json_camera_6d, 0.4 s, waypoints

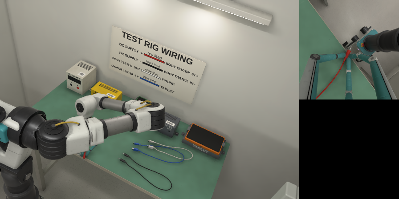R -343 279 1429, -16 87 47, -99 -13 -9, 4, tips 0 -19 197, 4 0 199, -2 0 197. Base. Camera 1233, 16 -72 -68
{"arm": {"position": [-0.343, 0.279, 1.429], "rotation": [0.015, 0.473, -0.881, -0.987, -0.134, -0.089], "gripper": 0.004, "thumb": [0.000, -0.019, 0.197], "index": [0.004, 0.000, 0.199], "middle": [-0.002, 0.000, 0.197]}, "base": [0.000, 0.000, 0.000]}

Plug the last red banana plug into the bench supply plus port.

{"arm": {"position": [-0.336, 0.267, 1.421], "rotation": [0.014, 0.473, -0.881, -0.987, -0.133, -0.087], "gripper": 0.030, "thumb": [0.000, -0.001, 0.191], "index": [-0.029, -0.017, 0.181], "middle": [0.026, -0.015, 0.181]}, "base": [0.000, 0.000, 0.000]}
